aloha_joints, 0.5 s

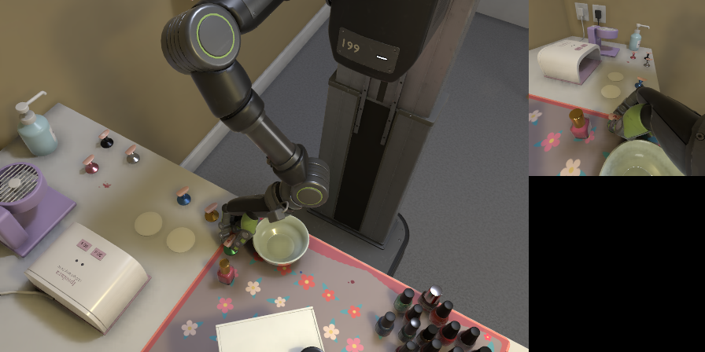R joints 91 10 37 107 58 82 41, 402 -100 32, 57 2 -82, -12 -99 -11, 2, tips 17 39 113, 19 66 113, 7 50 69, -12 46 62, -26 44 57. Torso joints 821. Camera 754 191 876, -50 -31 -81, -52 85 0
[1.593, 0.180, 0.653, 1.860, 1.018, 1.439, 0.723, 0.03, 0.017, 0.039, 0.113, 0.019, 0.066, 0.113, 0.007, 0.050, 0.069, -0.012, 0.046, 0.062, -0.026, 0.044, 0.057, 0.821]

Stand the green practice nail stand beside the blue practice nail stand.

[1.679, 0.219, 0.680, 1.951, 1.055, 1.469, 0.706, 0.00, 0.017, 0.041, 0.112, 0.019, 0.063, 0.113, 0.007, 0.050, 0.066, -0.012, 0.046, 0.060, -0.026, 0.044, 0.055, 0.821]
